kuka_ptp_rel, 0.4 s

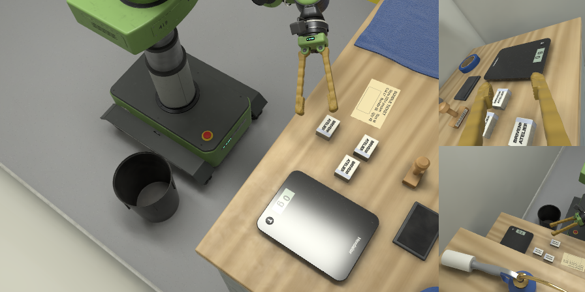R joints -2 27 151 116 -58 96, 734 -178 120, 54 -75 -38, -84 -45 -30, 56. Torso joints 239. Camera 946 -671 966, -35 31 -88, 80 59 -11

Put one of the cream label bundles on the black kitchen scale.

PTP_REL {A1 -2.99, A2 5.56, A3 -6.10, A4 5.38, A5 -18.54, A6 -0.53}
